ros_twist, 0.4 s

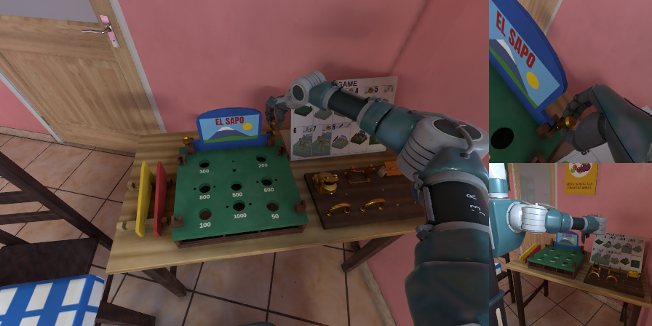R 720 -204 161, 0 0 -100, 94 33 0, 15, tips 15 31 124, 23 61 125, 6 61 125, -10 43 56, -22 42 51. Base. Head -8 50. Camera 132 -14 671, 63 -9 -77, -14 -99 0

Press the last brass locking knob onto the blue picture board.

twist: {linear: {x: 0.001, y: 0.001, z: -0.004}, angular: {x: 0.00, y: 0.00, z: 0.00}}
gripper: {position: 0.000}
thumb: {thumb_x: 0.000, thumb_y: 0.000, thumb_z: 0.000}
index: {index_x: 0.000, index_y: 0.000, index_z: 0.000}
middle: {middle_x: 0.000, middle_y: 0.000, middle_z: 0.000}
ring: {ring_x: 0.000, ring_y: 0.000, ring_z: 0.000}
little: {little_x: 0.000, little_y: 0.000, little_z: 0.000}
cmd_vel: {linear: {x: 0.000, y: 0.000}, angular: {z: 0.000}}
head: {pan: 0.00, tilt: 0.00}
